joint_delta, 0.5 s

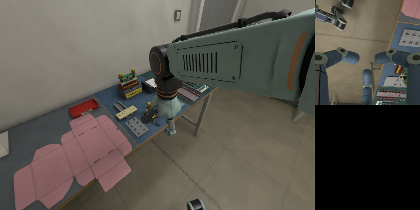R joints -10 -12 111 -2 69 11, 334 55 238, 1 0 -100, 100 -1 1, 29, tips 0 -24 132, 19 11 132, -19 11 132. Torso joints 153. Base. Camera 61 182 611, 70 -26 -66, -34 -94 0

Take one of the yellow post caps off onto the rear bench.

R500501499500500500502t500501500i502501501m498501501 B614433586
